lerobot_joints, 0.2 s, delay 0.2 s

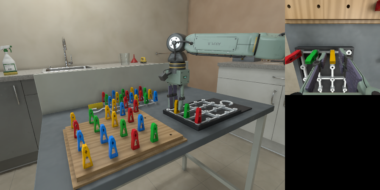R joints 49 103 -83 99 -76 95 -62, 734 15 63, 0 0 -100, 92 39 0, 34. Torso joints 546. Camera 146 228 281, 96 -11 -27, -13 -99 -4
{"j1.pos": 49.0, "j2.pos": 103.2, "j3.pos": -83.0, "j4.pos": 98.5, "j5.pos": -76.1, "j6.pos": 95.0, "j7.pos": -61.9, "grip.pos": 28, "t1.pos": 545.5}

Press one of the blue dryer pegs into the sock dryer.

{"j1.pos": 48.7, "j2.pos": 104.5, "j3.pos": -81.7, "j4.pos": 97.5, "j5.pos": -74.7, "j6.pos": 96.2, "j7.pos": -62.1, "grip.pos": 29, "t1.pos": 545.5}
